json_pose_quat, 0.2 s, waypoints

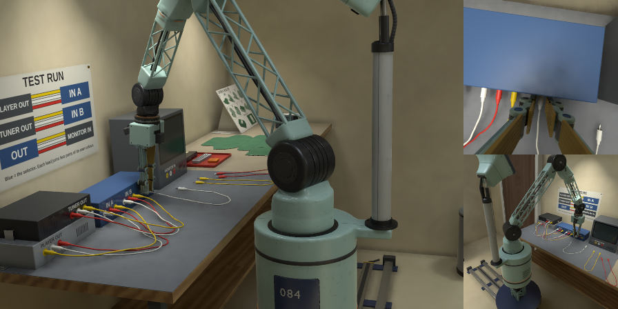R -280 -636 860, 0 -10 -99, -100 2 0, 22. Base. Camera 1545 311 1434, -92 -31 -23, -31 95 -5
{"arm": {"position": [-0.280, -0.636, 0.860], "rotation": [0.036, 0.698, -0.714, 0.035], "gripper": 0.022}, "base": [0.000, 0.000, 0.000]}

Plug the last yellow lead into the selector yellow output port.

{"arm": {"position": [-0.306, -0.620, 0.896], "rotation": [0.038, 0.697, -0.715, 0.035], "gripper": 0.026}, "base": [-0.001, 0.000, 0.000]}
